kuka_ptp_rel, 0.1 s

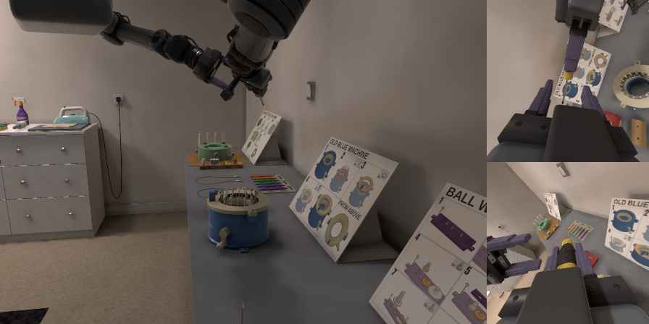R joints 51 49 -82 121 -5 -26 91, 490 -3 442, 59 71 -39, 58 -70 -41, 30. L joints 60 64 -90 132 -4 -27 4, 458 74 466, 61 -66 -43, -56 1 -83, 56. Torso joints 748. Base. Camera -42 -925 473, 46 86 -23, 88 -47 1

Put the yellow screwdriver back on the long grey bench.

R: PTP_REL {A1 -0.07, A2 0.09, A3 -0.04, A4 0.11, A5 0.05, A6 -0.04, A7 -0.03}
R: GRIP(0.0)
L: PTP_REL {A1 -0.09, A2 -0.01, A3 -0.05, A4 0.08, A5 0.10, A6 -0.08, A7 -0.06}
SET_base({forward 7.9, left -10.7, turn_left -2.36})
